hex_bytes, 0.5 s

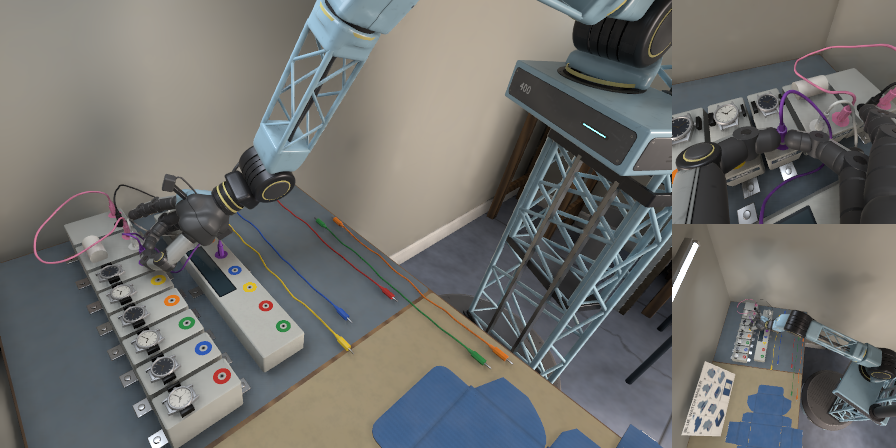R -310 528 552, -80 55 -24, -29 0 96, 3, tips 0 -16 159, 30 96 176, 0 11 161, -30 96 176. Base. Camera 612, 6 61 79, 100 -9 0

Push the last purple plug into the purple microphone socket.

86F7F57C080E80D814E7980070688A80091C73A8009888DD8009656ED800800800
